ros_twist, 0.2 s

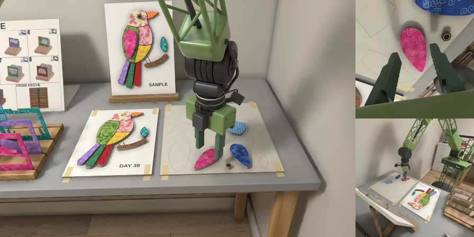R 899 -81 27, 0 0 -100, -40 -91 0, 49. Camera 358 -220 503, 77 31 -56, 35 -94 -4

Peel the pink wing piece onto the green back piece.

twist: {linear: {x: 0.000, y: 0.001, z: -0.059}, angular: {x: 0.00, y: 0.00, z: 0.00}}
gripper: {position: 0.049}
